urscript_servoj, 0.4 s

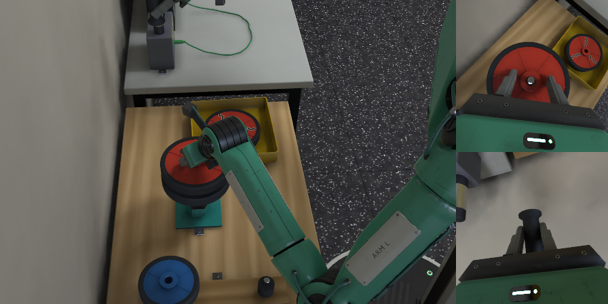R joints 96 34 -106 79 -110 38 -141, 835 -169 379, 68 25 -69, -34 94 1, 31. L joints 24 26 -30 109 -144 77 3, 615 137 208, 48 -36 -80, -59 -81 0, 58. Torso joints 763. Camera 266 918 1125, 22 -65 -73, -94 -33 0
servoj([1.6757, 0.5902, -1.8417, 1.3718, -1.9180, 0.6699, -2.4623]) # right
rq_move(184) # right
servoj([0.4250, 0.4597, -0.5315, 1.9035, -2.5144, 1.3453, 0.0437]) # left
rq_move(120) # left
set_torso([0.763])

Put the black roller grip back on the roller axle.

servoj([1.6750, 0.5839, -1.8454, 1.4278, -1.9762, 0.6834, -2.3964]) # right
rq_move(254) # right
servoj([0.4525, 0.4702, -0.5198, 1.9405, -2.4916, 1.4005, 0.0677]) # left
